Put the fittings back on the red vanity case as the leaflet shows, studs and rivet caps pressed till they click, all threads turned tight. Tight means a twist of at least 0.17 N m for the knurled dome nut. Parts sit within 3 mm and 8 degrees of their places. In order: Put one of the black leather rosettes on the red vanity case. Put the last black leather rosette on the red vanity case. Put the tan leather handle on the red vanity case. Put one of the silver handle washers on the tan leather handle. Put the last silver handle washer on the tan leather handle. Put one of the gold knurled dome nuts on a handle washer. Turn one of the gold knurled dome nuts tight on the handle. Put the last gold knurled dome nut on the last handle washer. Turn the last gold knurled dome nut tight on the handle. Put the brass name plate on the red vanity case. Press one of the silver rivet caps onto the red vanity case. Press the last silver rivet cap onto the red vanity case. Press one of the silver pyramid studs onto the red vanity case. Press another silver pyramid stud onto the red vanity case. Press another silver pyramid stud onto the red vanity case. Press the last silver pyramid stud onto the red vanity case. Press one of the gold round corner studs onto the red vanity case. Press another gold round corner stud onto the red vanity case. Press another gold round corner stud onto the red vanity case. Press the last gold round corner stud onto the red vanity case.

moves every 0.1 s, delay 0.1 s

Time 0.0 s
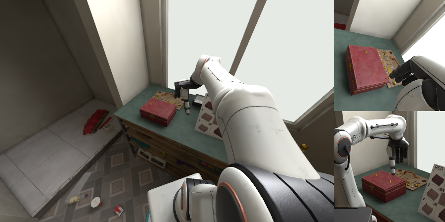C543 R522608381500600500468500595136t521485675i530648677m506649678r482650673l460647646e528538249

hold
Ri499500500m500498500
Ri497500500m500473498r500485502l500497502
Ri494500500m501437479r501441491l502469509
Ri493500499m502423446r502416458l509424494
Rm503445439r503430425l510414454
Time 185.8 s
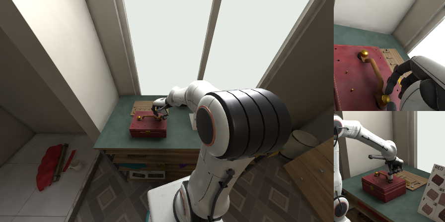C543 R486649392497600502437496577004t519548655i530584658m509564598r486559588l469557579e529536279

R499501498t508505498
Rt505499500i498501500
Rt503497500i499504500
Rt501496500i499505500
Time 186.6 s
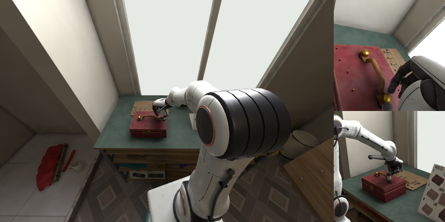C543 R486650391497600502437496577011t519544655i531589658m509564599r486559588l469557579e529536279

Rt493507499i507493499
Rt501507499i500493499
Rt505508498i496493498
Rt506506499i495494498
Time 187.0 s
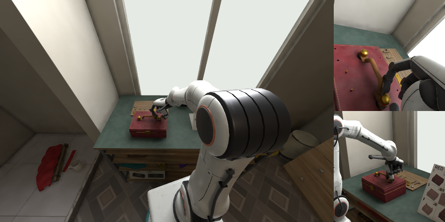C543 R486649392496600502437496578000t510553654i540580657m509564599r486559588l469557579e529536279

Rt505503499
Rt506502499i496496498l500500501
Rt508502499i495497498
Rt509502498i494497497
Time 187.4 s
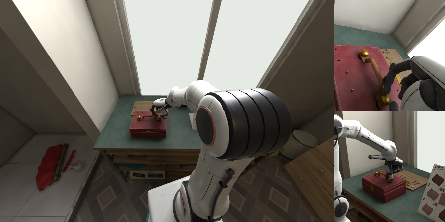C543 R486649392497600502437496578000t512552655i537581658m509564599r486559588l469557579e529536279

Rt510502498i493497497
Rt511503498i493496497
Rt511504497i494495497
Rt509505497
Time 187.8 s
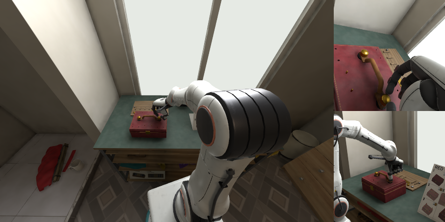C543 R486649392497600502437496577004t519548655i528584658m509564599r486559588l469557580e529536279

Rt505500499i498500500
Rt503497500i499503500
Rt503495500i499505500
Rt499495500i501505500
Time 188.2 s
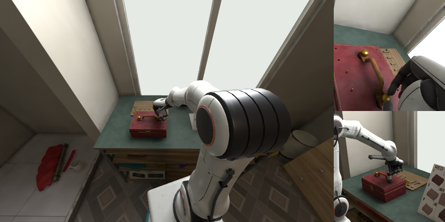C543 R486650391497600502437496577007t526546655i525586657m509564599r486559588l469557580e529536279

Rt492498500i506502500
Rt486503500i512497500
Rt484507500i514494500
Rt490508500i509493500
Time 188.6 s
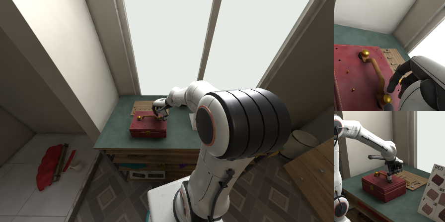C543 R486650391497600502437496577009t515545655i535587658m509564599r486559588l469557580e529536279

Rt497507499i502493499
Rt504507499i497492498
Rt506507498i496493498
Rt506504499i496495498
